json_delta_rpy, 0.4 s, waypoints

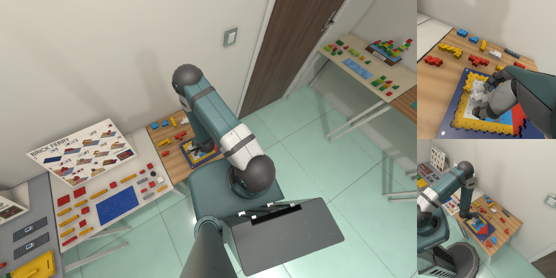R 358 149 78, -16 27 -95, 98 -6 -18, 54, tips 15 12 125, 21 81 126, 4 81 125. Base. Camera -2 157 994, 40 -11 -91, -27 -96 0

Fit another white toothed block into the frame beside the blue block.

{"arm": {"position": {"x": -2.5, "y": 0.1, "z": -10.5}, "rotation": {"roll": 0.5, "pitch": 0.8, "yaw": -1.0}, "grip": 0.57, "thumb": {"thumb_x": 0.0, "thumb_y": -0.5, "thumb_z": 0.4}, "index": {"index_x": -0.2, "index_y": -0.7, "index_z": 0.0}, "middle": {"middle_x": -0.1, "middle_y": 0.1, "middle_z": -0.1}}, "base": {"forward": 0.1, "left": 0.0, "turn_left": 0.0}}
